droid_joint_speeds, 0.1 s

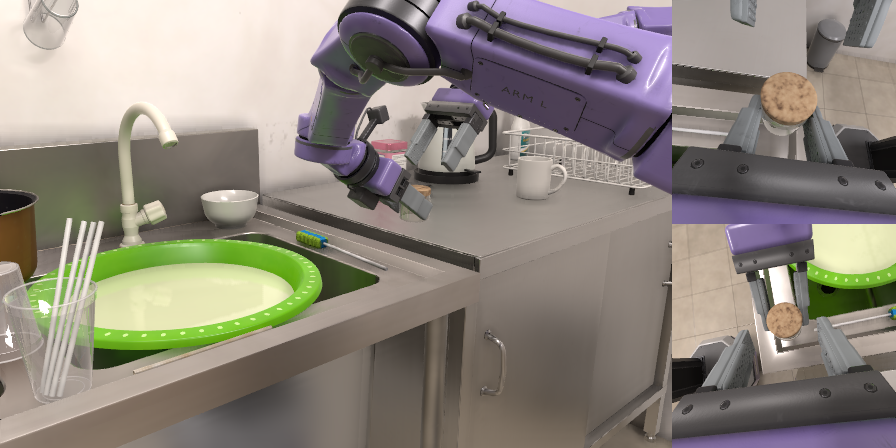R joints 118 23 61 77 135 63 -73, 579 15 577, 2 64 -77, 100 -4 0, 70. L joints 117 28 40 79 26 -61 97, 580 59 504, -4 -82 -57, -100 5 0, 46. Torso joints 688. Camera -57 762 725, 73 -63 -26, -65 -76 0

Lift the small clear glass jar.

[0.00, 0.00, 0.00, 0.00, 0.00, 0.00, 0.00, 0.26, 0.01, 0.00, 0.00, -0.01, 0.01, -0.01, 0.01, 0.66, 0.000]
